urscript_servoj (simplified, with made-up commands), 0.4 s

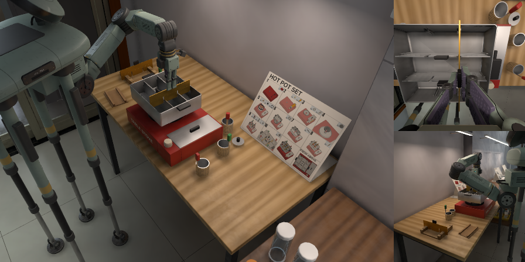R joints -2 116 68 107 58 101 -95, 433 -355 259, 0 -1 -100, -33 -95 0, 7. Torso joints 608. Base. Camera -475 -1104 1080, 61 41 -68, 56 -83 0
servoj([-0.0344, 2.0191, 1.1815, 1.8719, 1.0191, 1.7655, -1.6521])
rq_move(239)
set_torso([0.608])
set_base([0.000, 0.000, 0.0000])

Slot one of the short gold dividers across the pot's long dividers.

servoj([-0.0441, 1.9744, 1.2202, 1.9352, 1.0614, 1.7147, -1.6725])
rq_move(255)
